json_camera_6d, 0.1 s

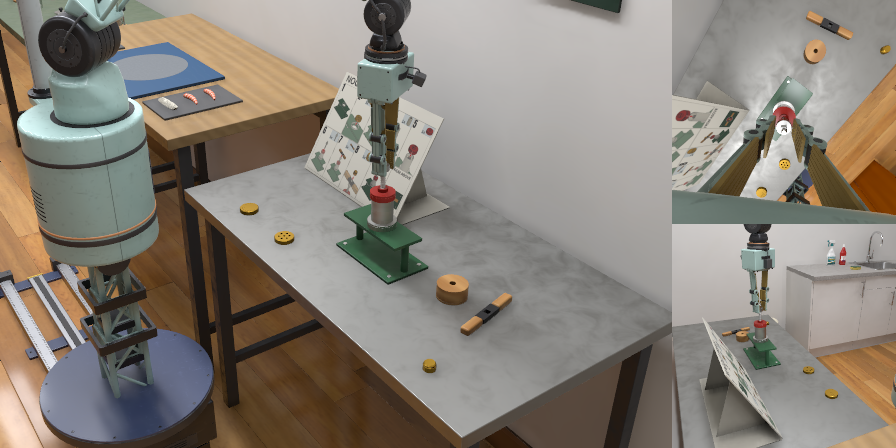R 107 -140 1796, 1 87 50, -46 45 -77, 34. Camera 1030, -1 -87 -50
{"arm": {"position": [0.107, -0.140, 1.796], "rotation": [0.886, 0.228, -0.404, -0.464, 0.446, -0.765], "gripper": 0.034}}

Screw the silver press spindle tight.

{"arm": {"position": [0.106, -0.140, 1.796], "rotation": [0.899, 0.208, -0.385, -0.437, 0.456, -0.775], "gripper": 0.014}}
